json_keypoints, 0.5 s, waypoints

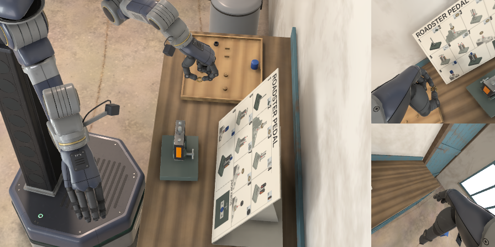R 341 -500 312, 0 0 -100, 57 -82 0, 96, tips 15 -12 123, 21 106 124, 4 106 125, -13 107 122, -28 104 102. L 469 21 174, 0 -13 -99, -99 -17 2, 6, tips 18 -31 107, 18 -60 108, 6 -45 63, -10 -42 56, -22 -42 51. Base. Camera 715 -1166 1524, -14 60 -79, 97 25 1
{"right": {"points": [341.2, -500.4, 432.2, 307.5, -452.7, 312.4, 374.2, -547.6, 312.0], "thumb": [15.0, -12.0, 123.1], "index": [21.1, 105.6, 124.2], "middle": [4.0, 106.2, 125.3], "ring": [-12.5, 106.7, 121.6], "little": [-28.1, 104.4, 102.2]}, "left": {"points": [468.7, 36.1, 292.7, 456.3, 18.8, 173.8, 481.9, 23.2, 173.4], "thumb": [17.7, -31.5, 106.8], "index": [17.9, -60.4, 108.4], "middle": [6.3, -44.5, 63.0], "ring": [-10.3, -42.5, 56.1], "little": [-21.8, -41.6, 51.3]}, "base": [0.0, 0.0, 0.000]}

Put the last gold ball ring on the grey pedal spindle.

{"right": {"points": [341.6, -500.6, 431.9, 307.9, -452.8, 312.1, 374.6, -547.7, 311.7]}, "left": {"points": [451.5, -99.0, 308.9, 441.6, -116.4, 190.1, 461.1, -111.7, 189.5], "thumb": [17.7, -40.5, 101.8], "index": [19.9, -49.5, 102.4], "ring": [-10.6, -41.9, 56.7], "little": [-21.1, -41.4, 51.6]}}
